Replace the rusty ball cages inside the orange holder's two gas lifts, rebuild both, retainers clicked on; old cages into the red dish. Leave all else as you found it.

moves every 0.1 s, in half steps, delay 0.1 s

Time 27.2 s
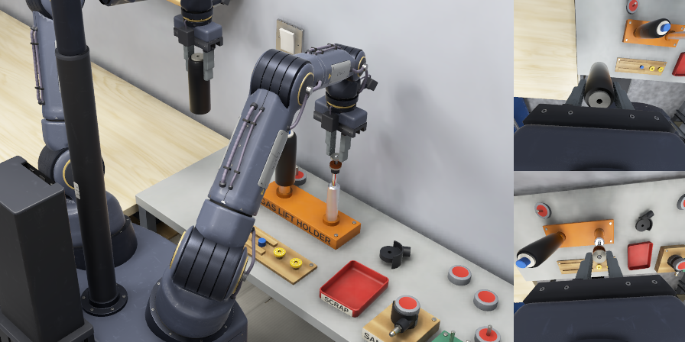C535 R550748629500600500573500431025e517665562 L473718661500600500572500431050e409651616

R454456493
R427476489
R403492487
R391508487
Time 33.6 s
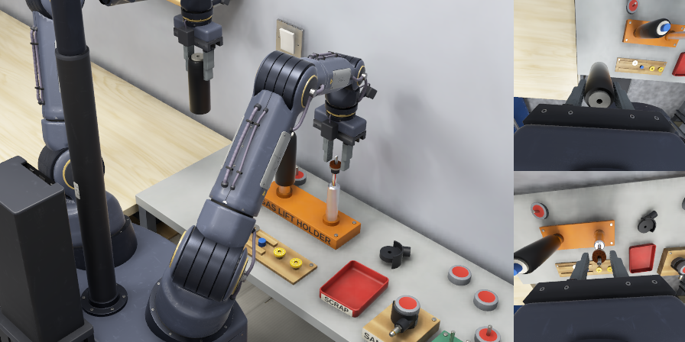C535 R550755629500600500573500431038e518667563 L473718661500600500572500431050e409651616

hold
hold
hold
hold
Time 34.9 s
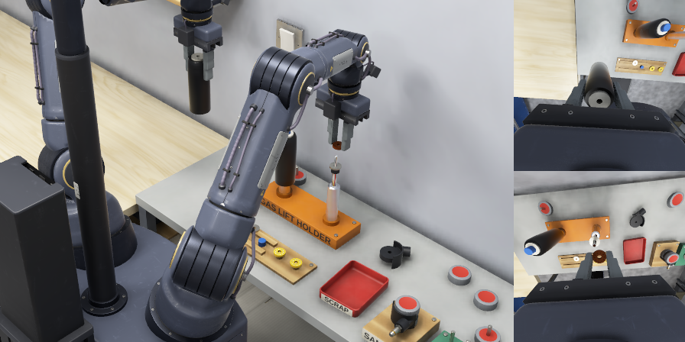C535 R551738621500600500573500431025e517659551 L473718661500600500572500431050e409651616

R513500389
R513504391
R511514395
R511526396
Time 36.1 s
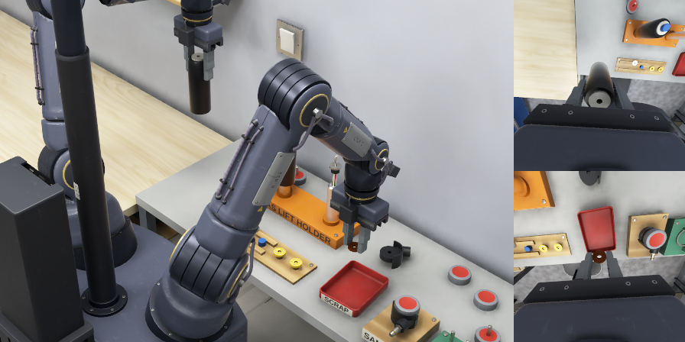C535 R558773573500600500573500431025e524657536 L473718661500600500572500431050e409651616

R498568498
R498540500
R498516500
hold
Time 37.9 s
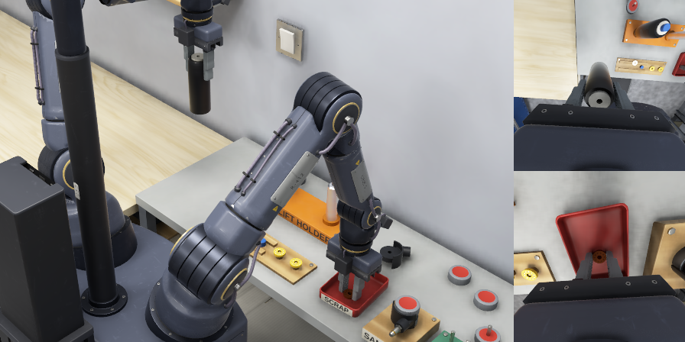C535 R558801574500600500573500431025e536671551 L473718661500600500572500431050e409651616

hold
hold
hold
R500490498
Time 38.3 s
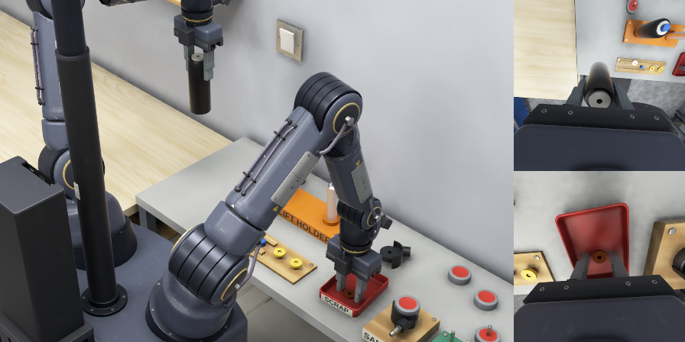C535 R558801574500600500573500431038e536671551 L473718661500600500572500431050e409651616

R500474500
R496454502
R492432503
R477434513
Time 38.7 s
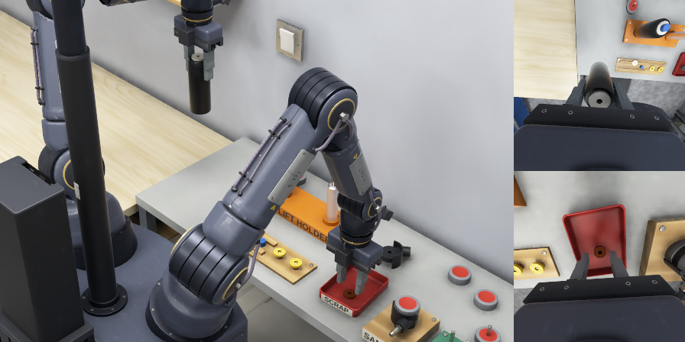C535 R557792574500600500573500431038e531664546 L473718661500600500572500431050e409651616

R454454531
R437478544500500500500
R424496553
R422506555
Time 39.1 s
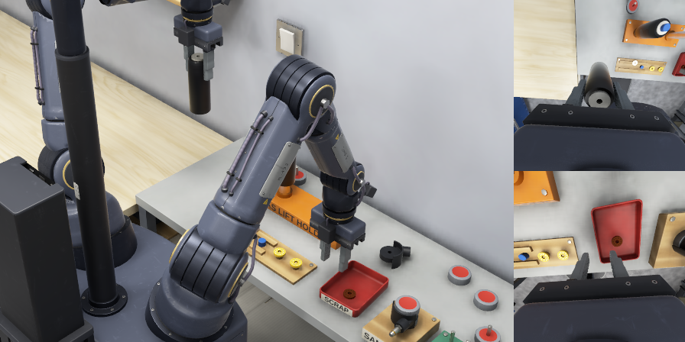C535 R547786582500600500573500431038e524660546 L473718661500600500572500431050e409651616

R422508553
R435506542
R452502531
R475500518
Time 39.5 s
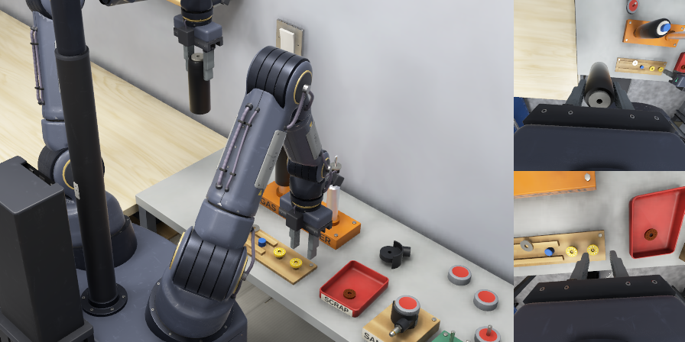C535 R531787592500600500573500431038e516661556 L473718661500600500572500431050e409651616

R490500505
hold
hold
hold
hold
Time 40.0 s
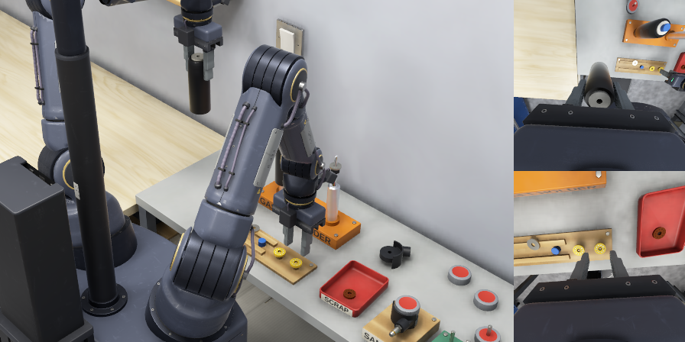C535 R529787594500600500573500431038e514661557 L473718661500600500572500431050e409651616

R500512498
R500526496
R500536496
R500542496
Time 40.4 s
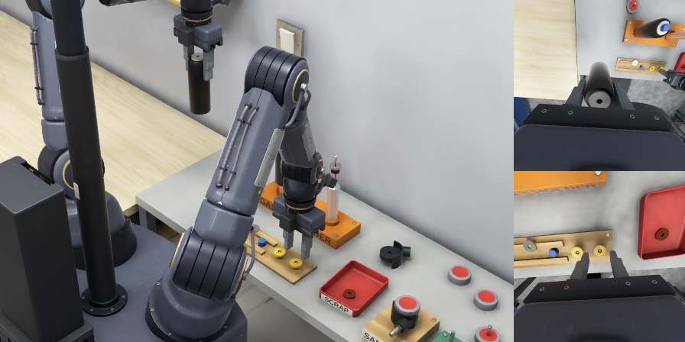C535 R529793594500600500573500431038e515664561 L473718661500600500572500431050e409651616

R500532498
R500520498
hold
hold
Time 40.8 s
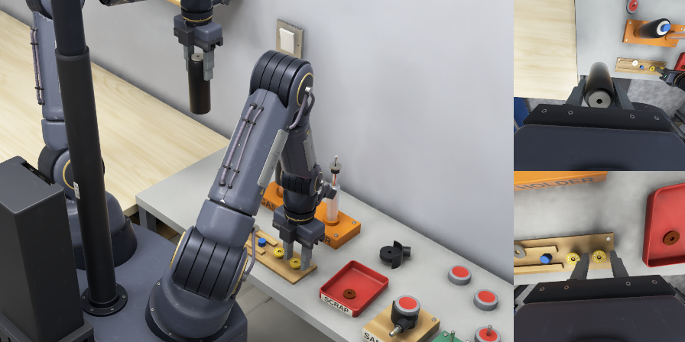C535 R529798594500600500573500431038e517667565 L473718661500600500572500431050e409651616

hold
R498500498500500500461
hold
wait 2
R500498498
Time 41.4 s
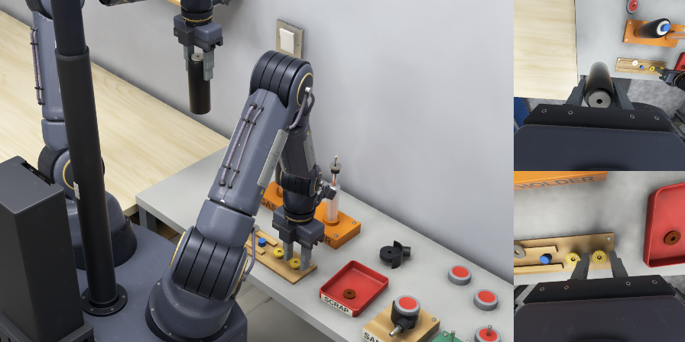C535 R529798594500600500573500431026e517667565 L473718661500600500572500431050e409651616

hold
R500490498
R500474498
R500450498
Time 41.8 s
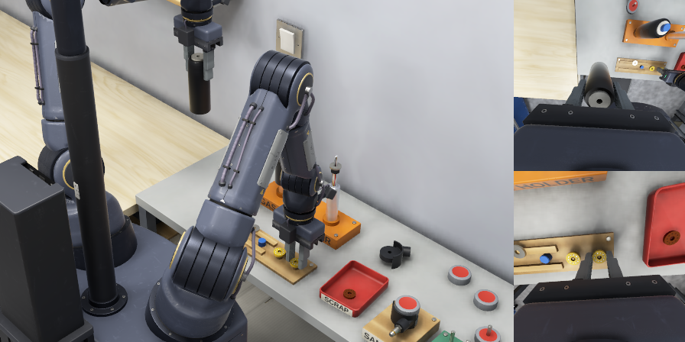C535 R529796594500600500573500431026e516666563 L473718661500600500572500431050e409651616

R498424498
R498406498
R500398498
R502398500
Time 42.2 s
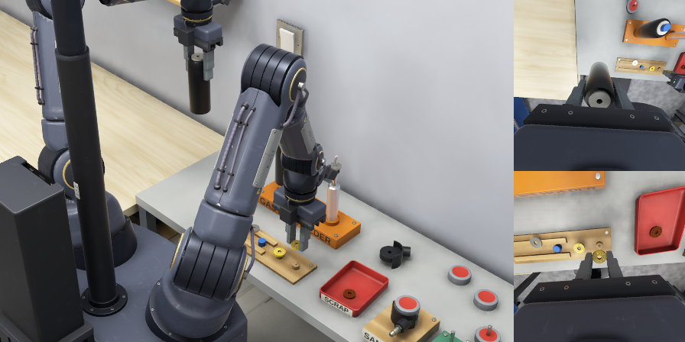C535 R529779594500600500573500431026e511656549 L473718661500600500572500431050e409651616

R504398502
R507400511
R513402523
R522410538
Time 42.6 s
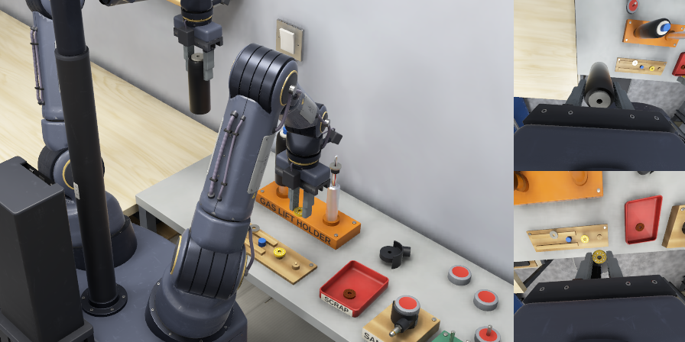C535 R531757596500600500573500431026e508651536 L473718661500600500572500431050e409651616

R531422552
R540438565
R547454577
R553472584
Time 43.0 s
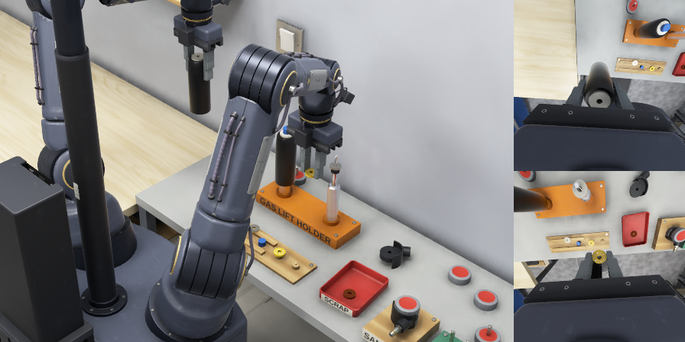C535 R537742606500600500573500431026e509652540 L473718661500600500572500431050e409651616

R552486586
R545502573e517542575
R534520554e514540561
R520530533
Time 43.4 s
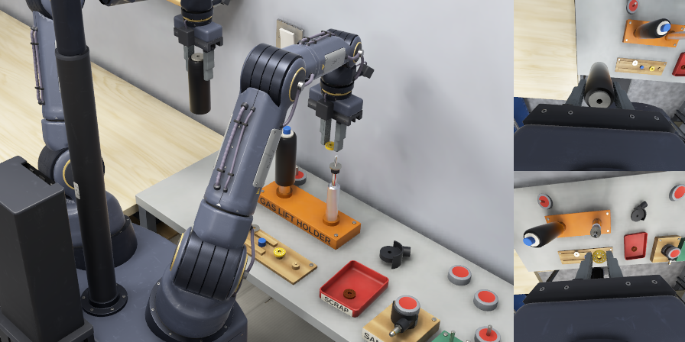C535 R549740625499600499573500431026e514662559 L473718661500600500572500431050e409651616

R509536515
R502526500
R500512496
hold
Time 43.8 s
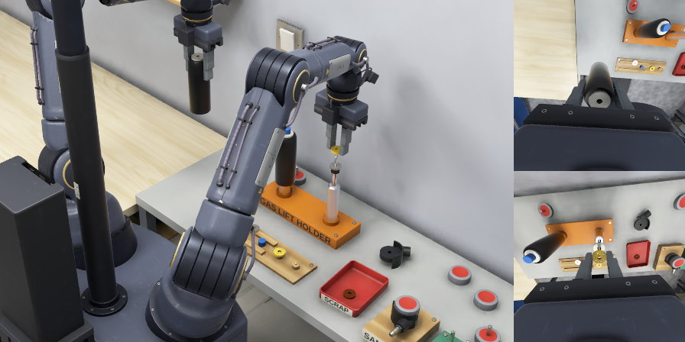C535 R551746629500600500573500431026e515665562 L473718661500600500572500431050e409651616

hold
hold
R498502498
R498504498
R498506498
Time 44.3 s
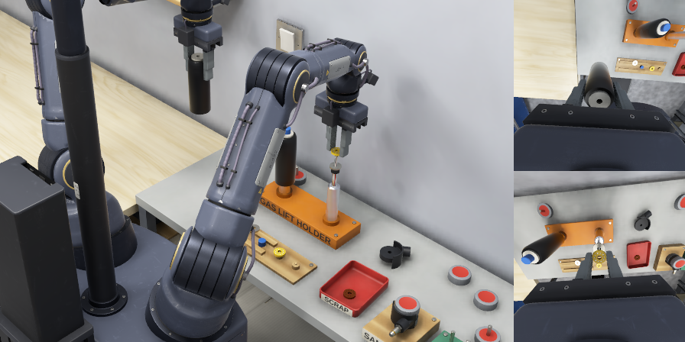C535 R550747629500600500573500431026e515665562 L473718661500600500572500431050e409651616

R498506498
R500506498
R500508498
R498510498
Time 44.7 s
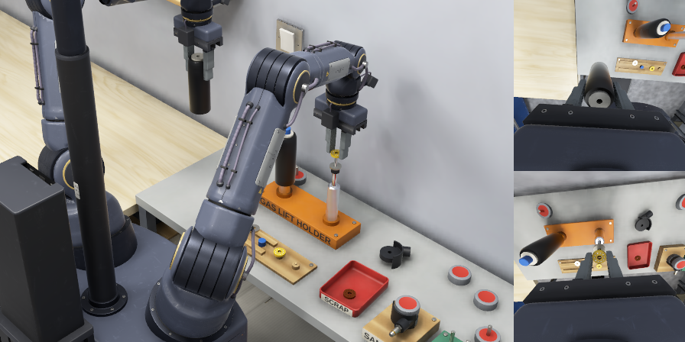C535 R550749629500600500573500431026e515665563 L473718661500600500572500431050e409651616

R498512498
R500510498
R500510498
R500510498
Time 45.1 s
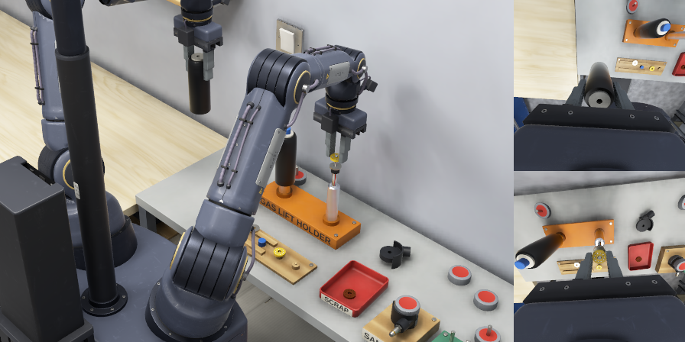C535 R550751629500600500573500431026e515666563 L473718661500600500572500431050e409651616

R498510498
R498510498
R500510498
R500510498
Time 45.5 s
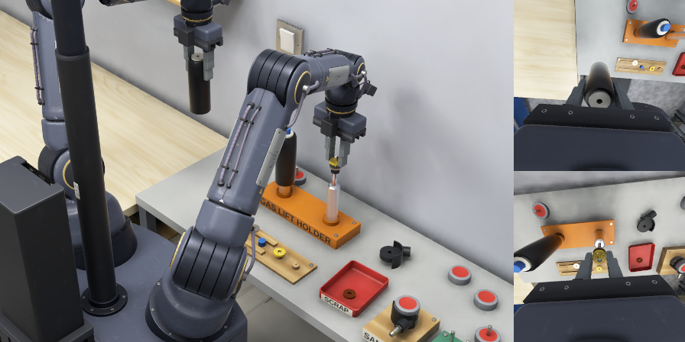C535 R550754629500600500573500431026e516666564 L473718661500600500572500431050e409651616

R500508498
R498504498
hold
hold
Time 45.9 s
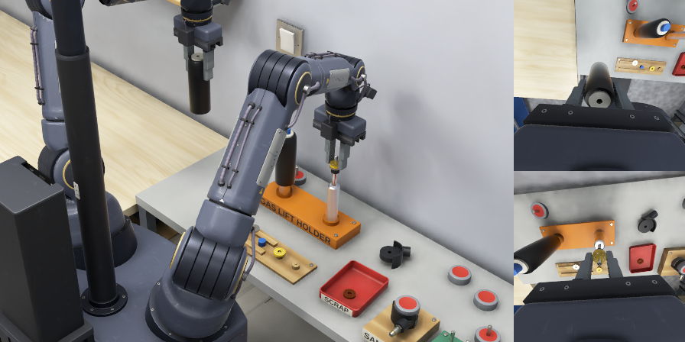C535 R550755629500600500573500431026e516667565 L473718661500600500572500431050e409651616

hold
R500498498500500500513
hold
hold
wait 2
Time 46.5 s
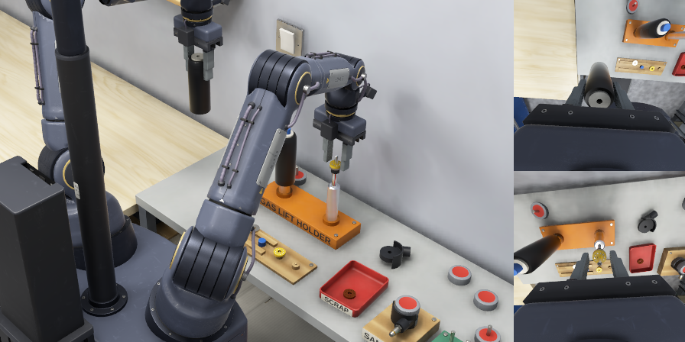C535 R550755629500600500573500431039e516667565 L473718661500600500572500431050e409651616

hold
R498490496
R498472496
R498448498
R498428498
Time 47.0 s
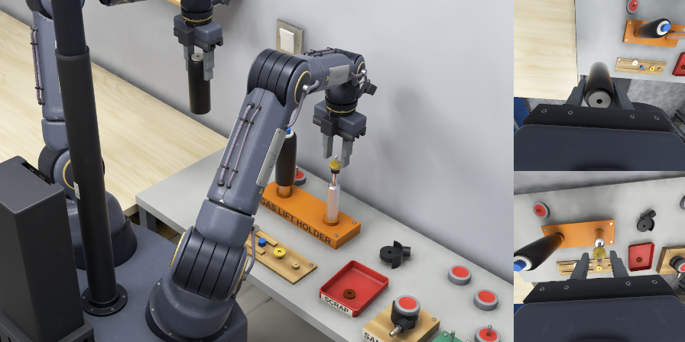C535 R550749629500600500573500431039e515665563 L473718661500600500572500431050e409651616

R482432495
R454450493
R427476489
R407492488
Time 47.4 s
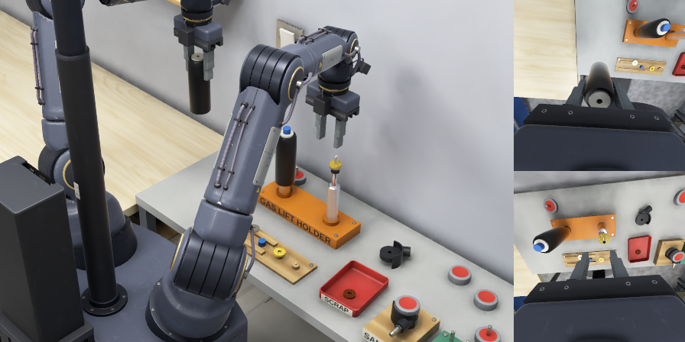C535 R541739628500600500573500431039e510660558 L473718661500600500572500431050e409651616

R395508487
R395520487
R399536487
R413556488
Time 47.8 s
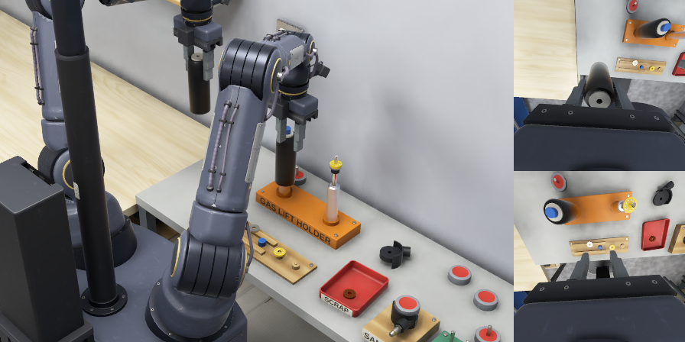C535 R521742625500600500573500431039e503656554 L473718661500600500572500431050e409651616

R426574491
R444588492
R466598494e481520543
R480604495502500500500e487530551
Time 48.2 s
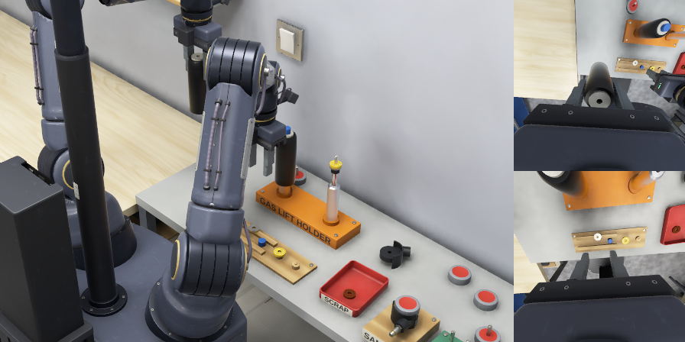C535 R507759624500600500573500431039e497657558 L473718661500600500572500431050e409651616

R490604497
R498602498
R500586498
R500562496
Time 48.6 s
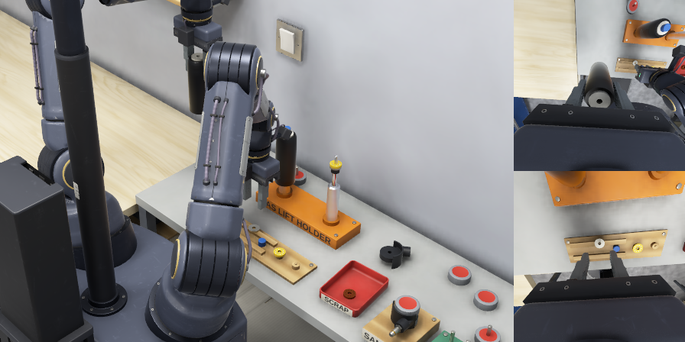C535 R505784624500600500572500431039e496667572 L473718661500600500572500431050e409651616

R500534496
R500512498
hold
R500498498
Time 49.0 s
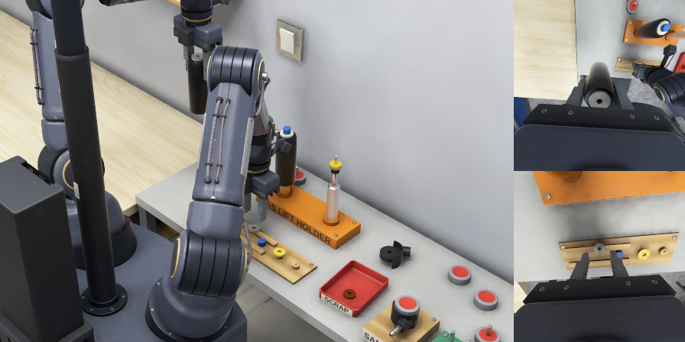C535 R505789624500600500572500431039e497669574 L473718661500600500572500431050e409651616

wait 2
R500510498
R500524498
R500536498
R500538498
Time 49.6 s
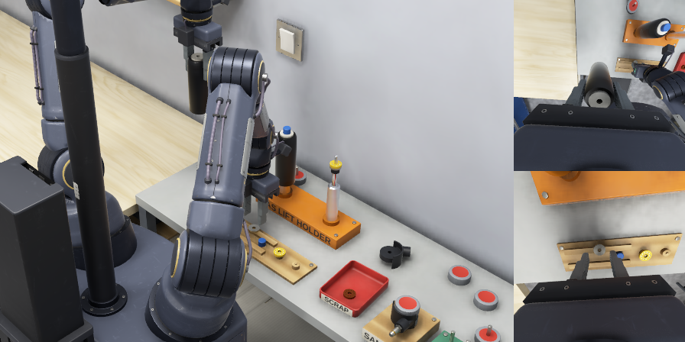C535 R505791624500600500572500431039e497671576 L473718661500600500572500431050e409651616

R500530498
R500518498
R500508498500500500500
hold
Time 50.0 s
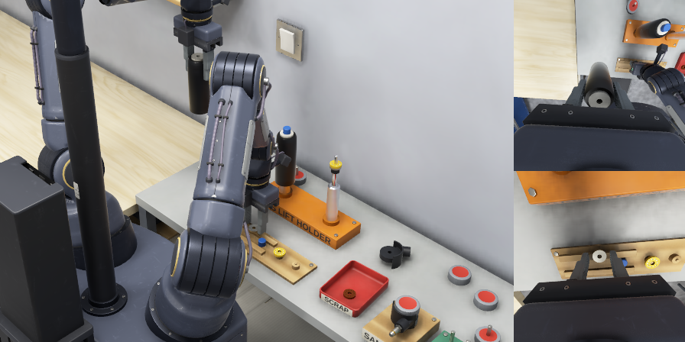C535 R505798624500600500572500431039e497675580 L473718661500600500572500431050e409651616

hold
hold
R500498498500500500461
hold
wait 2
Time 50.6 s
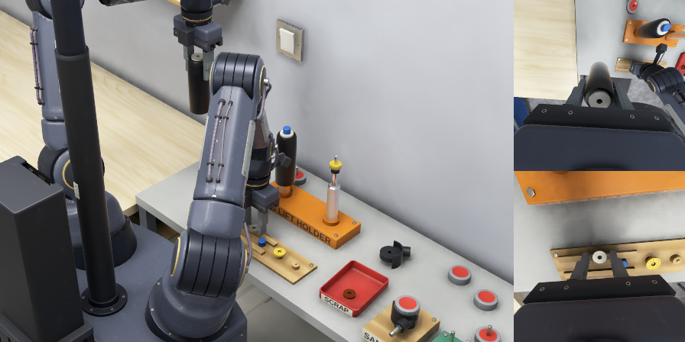C535 R505798624500600500572500431033e497675580 L473718661500600500572500431050e409651616

hold
hold
R500488498
R500472498
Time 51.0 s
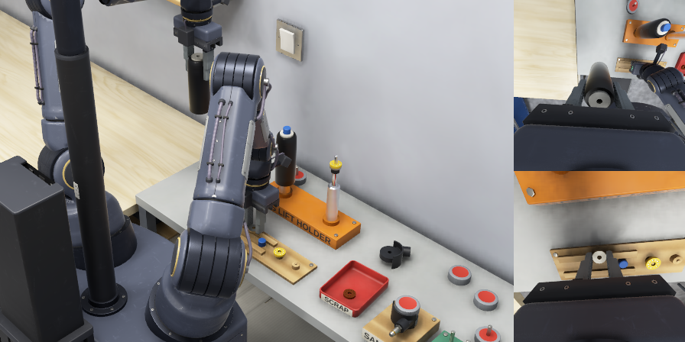C535 R505798624500600500572500431025e497675580 L473718661500600500572500431050e409651616

R500446498
R500418496
R500400496
R498392498
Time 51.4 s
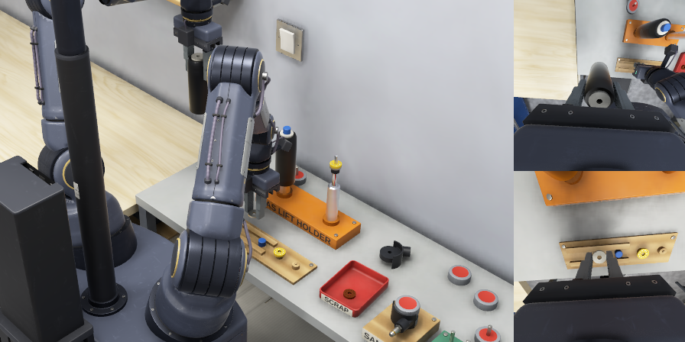C535 R505784624500600500572500431025e497669574 L473718661500600500572499431050e409651616

R502394498
R508390499
R520394499
R534396500
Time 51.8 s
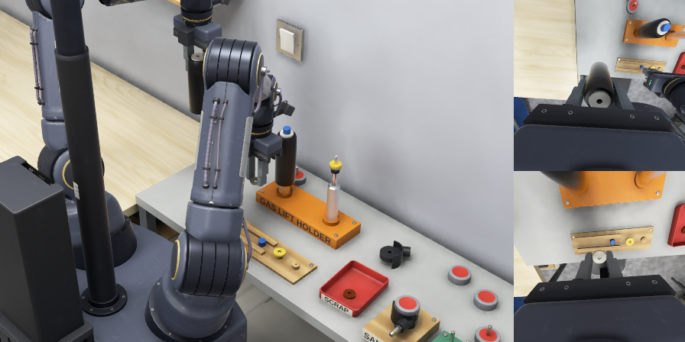C535 R507761624500600500572500431025e496659561 L473718661500600500572500431050e409651616

R554410502
R572426505
R586444508
R598460509
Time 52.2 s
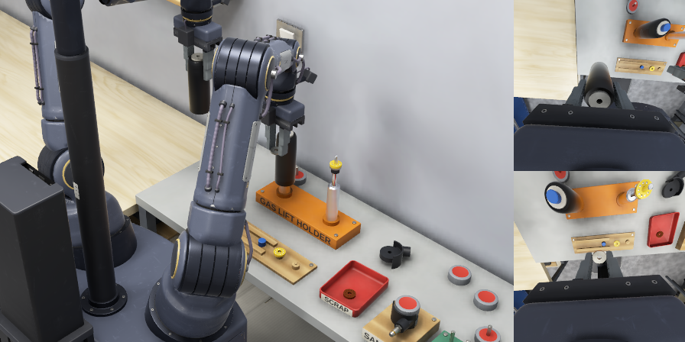C535 R522741626500600500572500431025e502656554 L473718661500600500572500431050e409651616

R604478507
R606490507
R596504506
R574520505
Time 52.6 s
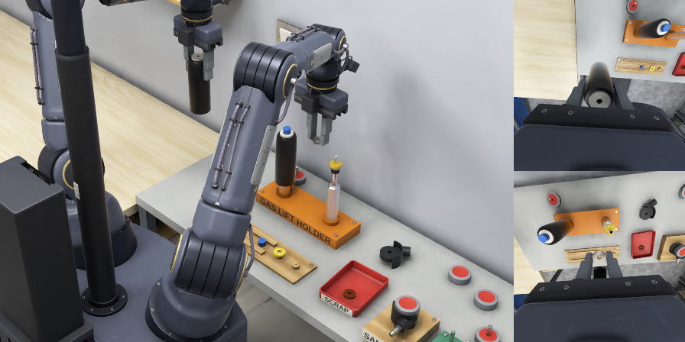C535 R544739628500600500572500431025e512661559 L473718661500600500572500431050e409651616

R546532503
R518536501
R504530498
R498514498
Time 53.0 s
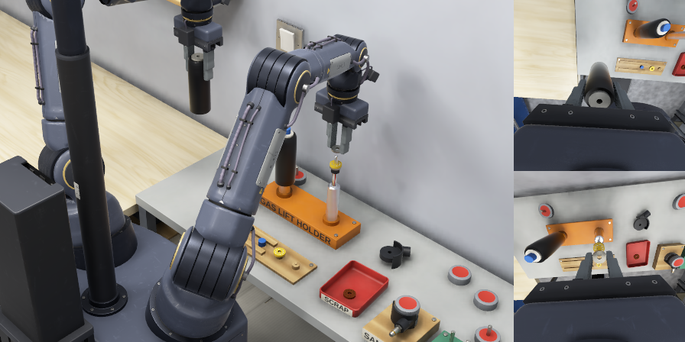C535 R551746629500600500572500431025e515665562 L473718661500600500572500431050e409651616

hold
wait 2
R500500498
R500502498
R500504498
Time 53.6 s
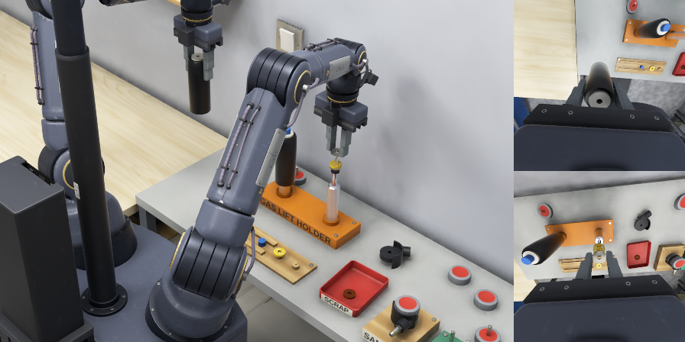C535 R551747629500600500572500431025e515665562 L473718661500600500572500431050e409651616

R500504498
R500506498
R498508498
R498510498
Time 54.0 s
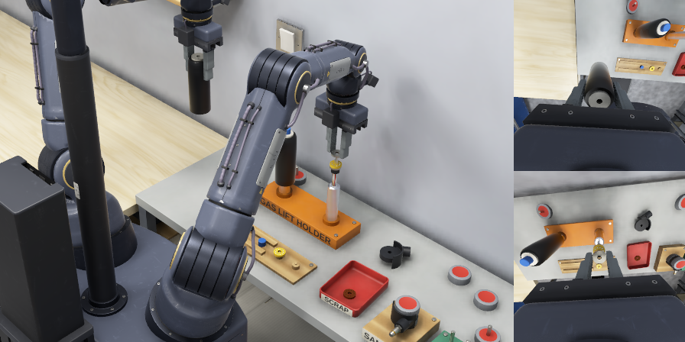C535 R551748629500600500572500431025e516665563 L473718661500600500572500431050e409651616

R500510498
R500510496
R500508496
R500508498
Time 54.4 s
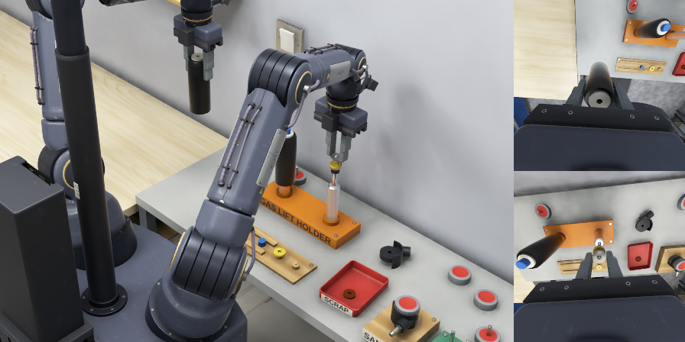C535 R551750629500600500572500431025e516666563 L473718661500600500572500431050e409651616

R500510498
R500510498
R500508498
R500506498
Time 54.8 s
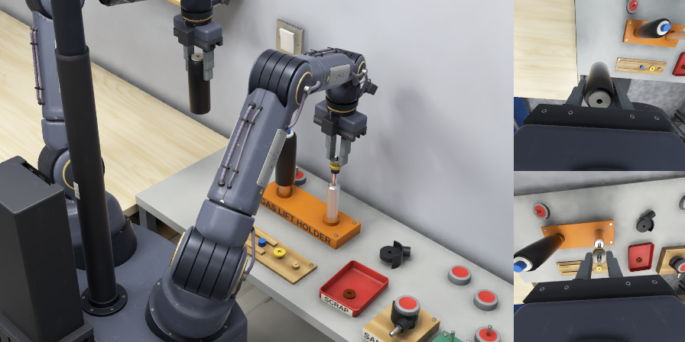C535 R551753629500600500572500431025e516666564 L473718661500600500572500431050e409651616

hold
hold
hold
R500498498502500500513
hold
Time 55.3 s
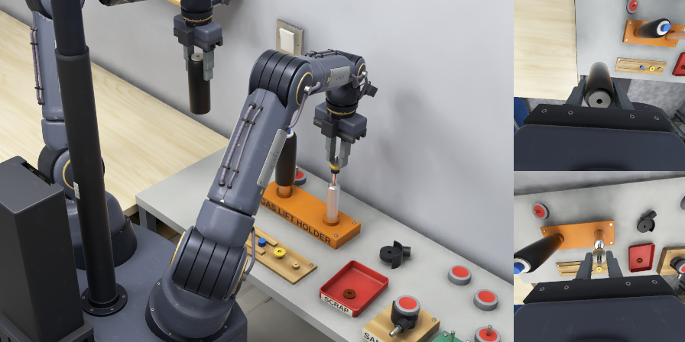C535 R551754629500600500572500431025e516667564 L473718661500600500572500431050e409651616

hold
hold
hold
hold
R498490496 L506496494
